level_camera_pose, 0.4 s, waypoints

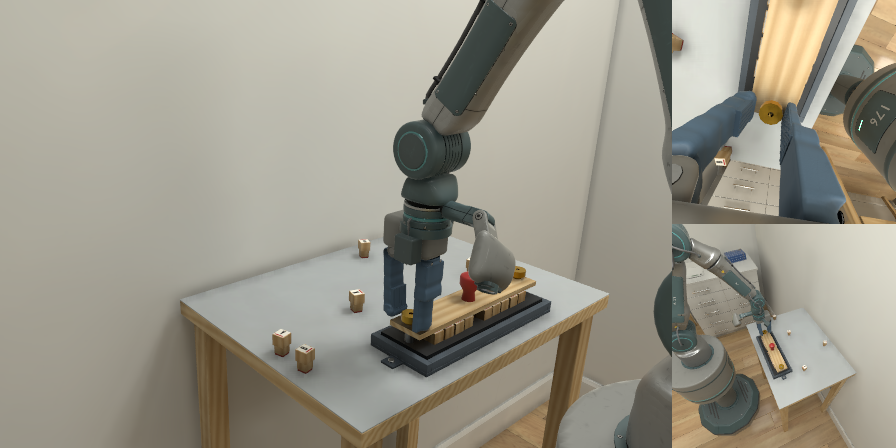R 127 429 804, 0 100 -1, 66 0 -75, 35. Camera 494, 1 34 94, 100 -2 0
R532607451500600499566500425035

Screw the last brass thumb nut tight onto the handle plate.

R532607454500600499599500489035
